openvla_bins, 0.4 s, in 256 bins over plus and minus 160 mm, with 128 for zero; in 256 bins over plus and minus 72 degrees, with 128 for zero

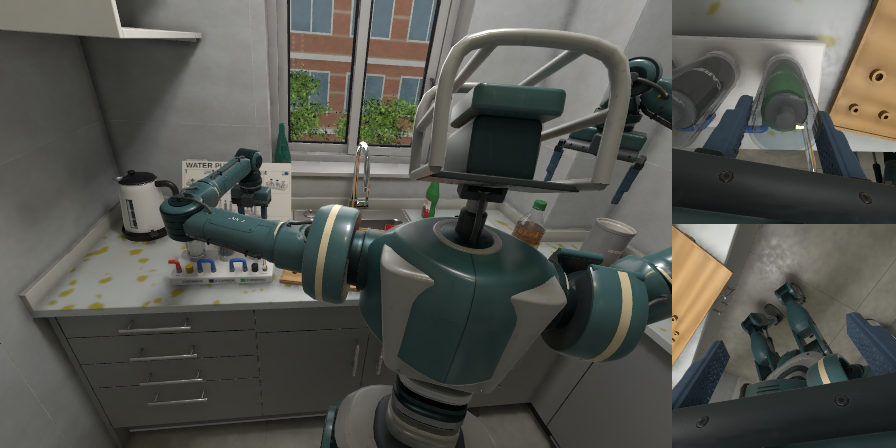R 505 -75 652, -7 86 50, 74 38 -56, 110. L -263 -4 1011, -6 86 50, 99 9 -4, 57. Base. Camera 686, 7 -86 -50

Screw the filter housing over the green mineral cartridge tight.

128 128 128 128 128 128 255 127 128 127 122 196 167 108 128 128 128
